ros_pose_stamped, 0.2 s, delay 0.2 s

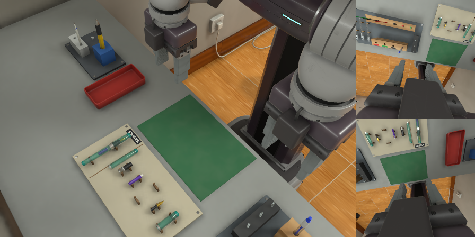R 359 -37 233, 0 0 -100, 0 -100 0, 54. L 374 260 305, 0 0 -100, 0 -100 0, 55. Base. Camera 644 347 721, -36 -46 -81, -78 62 0
right_pose: {position: {x: 0.3586, y: -0.0370, z: 0.2331}, orientation: {x: 1.000, y: 0.000, z: -0.002, w: 0.001}}
right_gripper: {position: 0.0539}
left_pose: {position: {x: 0.3738, y: 0.2599, z: 0.3046}, orientation: {x: 1.000, y: 0.000, z: -0.002, w: 0.001}}
left_gripper: {position: 0.0552}
base: {forward: 0.0000, left: 0.0000, turn_left: 0.000}

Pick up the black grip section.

right_pose: {position: {x: 0.4194, y: -0.0925, z: 0.1852}, orientation: {x: 1.000, y: 0.000, z: -0.003, w: 0.002}}
right_gripper: {position: 0.0219}
left_pose: {position: {x: 0.4033, y: 0.1945, z: 0.2457}, orientation: {x: 1.000, y: 0.000, z: -0.003, w: 0.001}}
left_gripper: {position: 0.0192}
base: {forward: 0.0000, left: -0.0002, turn_left: 0.000}
